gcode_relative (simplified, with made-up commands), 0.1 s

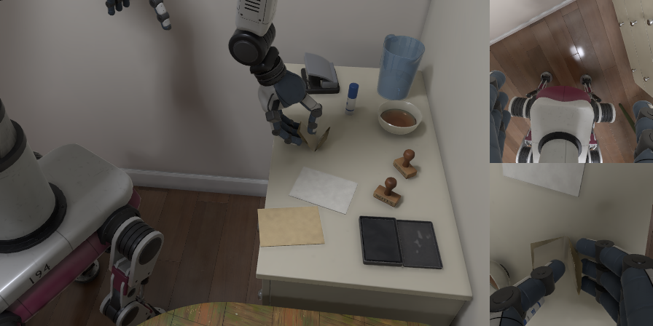R 481 -441 43, 21 -40 -89, -42 79 -46, 13, tips 0 -16 145, 23 14 147, 0 15 146, -23 14 146. L 460 -18 194, 0 0 -100, 0 -100 0, 126, tips 0 76 145, 23 -74 147, 0 -74 147, -23 -74 147. Camera -167 -784 694, 55 43 -72, 59 -80 -3

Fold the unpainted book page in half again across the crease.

T1 G91 G1 X-1.1 Y1.0 Z5.3 A3.4 B1.6 C0.0 S28.3
T1 M100 (thumb) 0.0 -7.7 0.2
T1 M100 (index) 0.0 7.8 0.1
T1 M100 (middle) 0.0 7.8 0.2
T1 M100 (ring) 0.0 7.7 0.1
